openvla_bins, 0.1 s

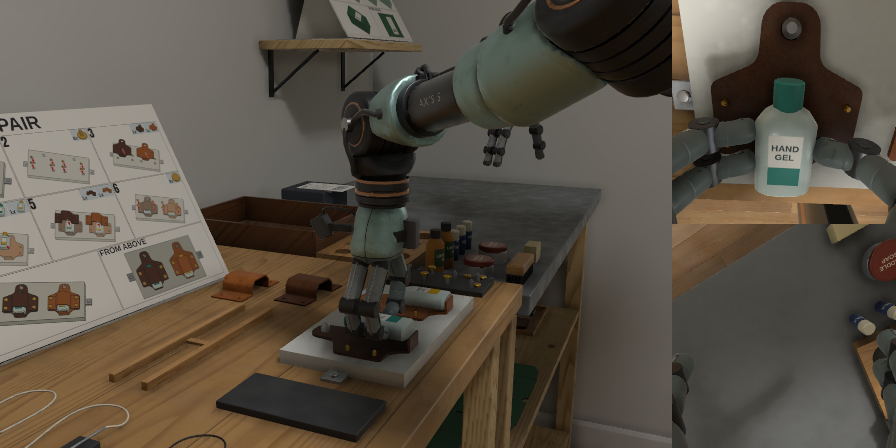R 352 -134 1361, 1 97 22, -78 14 -61, 126, tips 0 -75 146, 12 74 147, -12 74 147. L 51 121 796, 0 97 23, 44 -20 88, 34, tips 0 26 130, 12 -25 131, -12 -25 131. Base. Camera 326, 0 -97 -22

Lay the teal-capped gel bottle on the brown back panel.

128 128 128 128 128 128 255 128 128 128 128 128 128 128 128 128 129 130 128 128 128 128 39 128 128 128 128 128 128 128 128 128 128 128 128
